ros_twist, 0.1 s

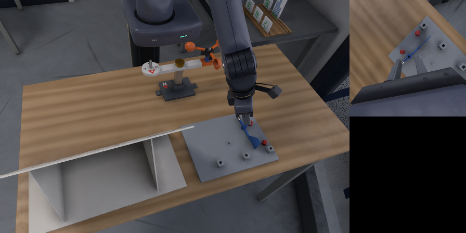R 592 159 80, 14 36 -92, 88 -47 -4, 36. Base. Camera 909 -227 665, -53 23 -82, 31 95 7

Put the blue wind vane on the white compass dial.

twist: {linear: {x: 0.000, y: 0.000, z: 0.000}, angular: {x: 0.00, y: 0.00, z: 0.00}}
gripper: {position: 0.036}
cmd_vel: {linear: {x: 0.000, y: 0.000}, angular: {z: 0.00}}
